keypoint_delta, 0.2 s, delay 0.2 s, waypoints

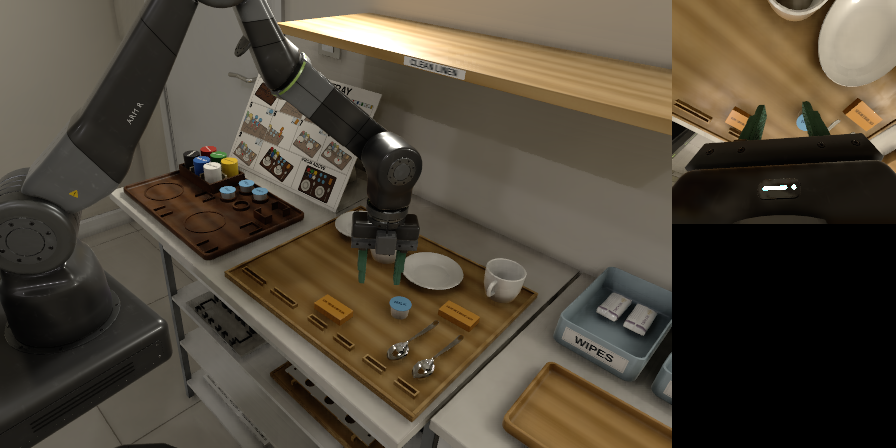R 99 536 702, -1 100 0, 100 1 -2, 52. Base. Camera 1459, 2 52 85, 100 -4 0

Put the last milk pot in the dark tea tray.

R538505459501500499501499499 B500500500
